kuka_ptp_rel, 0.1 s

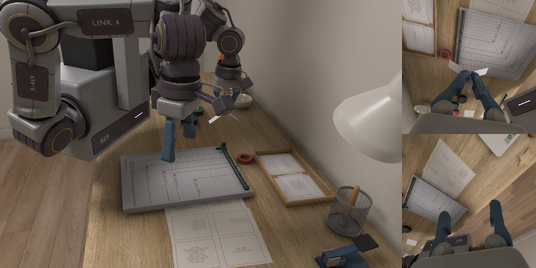R joints 164 13 32 87 78 -71 -48, 358 -219 1043, 0 0 -100, 0 -100 0, 72. L joints 155 16 55 105 63 -57 -65, 335 114 973, 0 0 -100, -84 -54 0, 2. Torso joints 399. Base. Camera 556 -630 1317, -32 81 -49, 92 38 5

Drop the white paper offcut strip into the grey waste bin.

R: PTP_REL {A1 0.04, A2 0.10, A3 0.14, A4 0.16, A5 0.03, A6 0.06, A7 0.12}
L: PTP_REL {A1 0.03, A2 0.09, A3 0.04, A4 0.14, A5 0.01, A6 0.01, A7 0.06}
L: GRIP(4.1)
SET_base({forward -6.6, left 8.3, turn_left -0.09})
